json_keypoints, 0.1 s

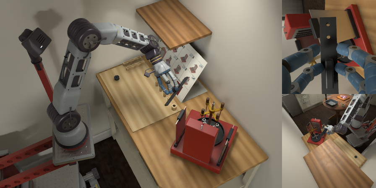R 824 25 297, 29 -73 -62, -22 58 -78, 25, tips 18 -21 147, 18 20 146, -18 17 146, -18 -17 146. Base. Camera 535 -900 1421, 9 64 -77, 98 -20 -5
{"arm": {"points": [788.6, 111.7, 371.4, 828.5, 11.6, 314.2, 818.5, 37.5, 279.3], "thumb": [18.3, -20.6, 146.5], "index": [18.4, 20.1, 146.4], "middle": [-18.4, 17.3, 146.3], "ring": [-18.4, -17.1, 146.4]}, "base": [0.0, 0.0, 0.000]}

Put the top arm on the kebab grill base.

{"arm": {"points": [818.4, 84.9, 388.7, 845.2, -16.8, 326.7, 830.4, 9.4, 293.5], "thumb": [18.3, -20.2, 146.5], "middle": [-18.4, 0.3, 139.3], "ring": [-18.4, 0.0, 139.5]}}
